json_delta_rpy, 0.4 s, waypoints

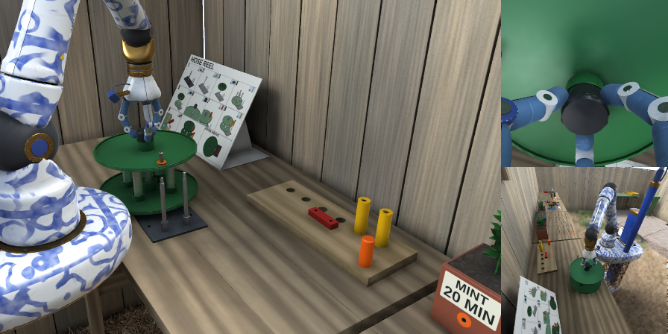R 366 265 190, 0 1 -100, 11 99 1, 35, tips 0 -25 146, 23 11 147, -22 13 147. Base. Camera -22 -800 613, 50 75 -42, 84 -55 2

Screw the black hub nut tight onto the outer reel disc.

{"arm": {"position": {"x": 1.2, "y": 0.3, "z": 0.7}, "rotation": {"roll": -0.4, "pitch": 0.2, "yaw": -49.0}, "grip": 0.14, "thumb": {"thumb_x": 0.0, "thumb_y": 12.7, "thumb_z": -5.2}, "index": {"index_x": -18.9, "index_y": -6.0, "index_z": -8.0}, "middle": {"middle_x": 14.2, "middle_y": -10.6, "middle_z": -7.0}}, "base": {"forward": 0.1, "left": -0.2, "turn_left": 0.0}}
